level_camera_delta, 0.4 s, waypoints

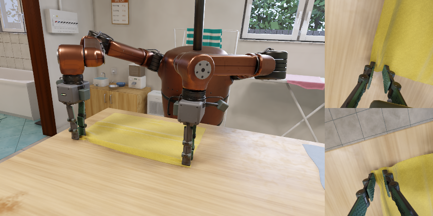R -289 343 695, 0 100 0, 34 0 94, 22. L 90 343 559, 0 100 0, 34 0 94, 23. Camera 366, 1 33 95, 100 -4 0

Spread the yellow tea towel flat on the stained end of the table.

R496501489500500500510 L496501489500500500509
